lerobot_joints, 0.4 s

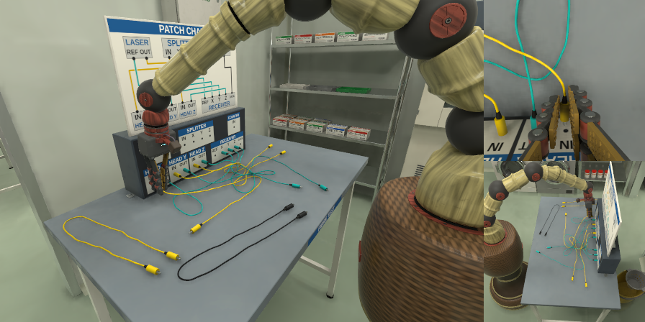R joints -9 38 23 64 -5 47 26, 788 99 50, 15 -4 -99, 25 97 0, 12. Torso joints 204. Base. Camera 295 605 418, 36 -84 -40, -92 -39 -2
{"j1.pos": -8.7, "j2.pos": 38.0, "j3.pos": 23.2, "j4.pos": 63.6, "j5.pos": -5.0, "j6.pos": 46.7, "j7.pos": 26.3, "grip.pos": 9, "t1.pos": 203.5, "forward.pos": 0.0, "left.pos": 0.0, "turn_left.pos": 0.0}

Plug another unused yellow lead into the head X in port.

{"j1.pos": -8.6, "j2.pos": 38.9, "j3.pos": 22.8, "j4.pos": 62.6, "j5.pos": -4.9, "j6.pos": 47.2, "j7.pos": 26.2, "grip.pos": 0, "t1.pos": 203.5, "forward.pos": -0.2, "left.pos": 0.1, "turn_left.pos": 0.0}
